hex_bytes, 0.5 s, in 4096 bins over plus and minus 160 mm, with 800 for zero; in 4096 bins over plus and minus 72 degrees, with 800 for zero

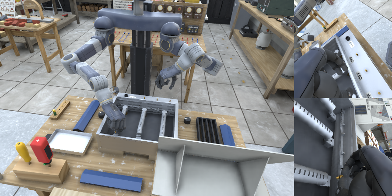R -124 652 587, -12 92 -36, 86 -8 -51, 0, tips 17 35 106, 19 55 108, 7 43 71, -10 40 63, -22 40 57. L 120 538 808, 0 100 0, 99 0 -15, 35, tips 15 -22 124, 24 -72 125, 6 -72 125, -10 -40 66, -21 -39 59. Base. Camera 761, 2 61 79, 100 -4 0

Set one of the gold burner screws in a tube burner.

81C7EC85D800800800FFF800800800800800800800800800800800800800800800800800800800800800A35800800800800800800800800800800800800800800800800800800
